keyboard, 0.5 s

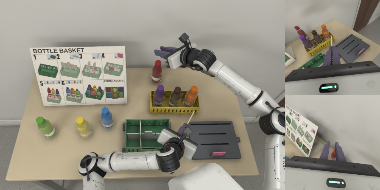R 96 726 666, -51 55 66, 79 0 61, 22. L 198 836 358, 39 62 67, 86 1 -51, 3. Base. Camera 1812, 2 85 52, 100 -3 0

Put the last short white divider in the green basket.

L> a72 r1 s5 q20 x3
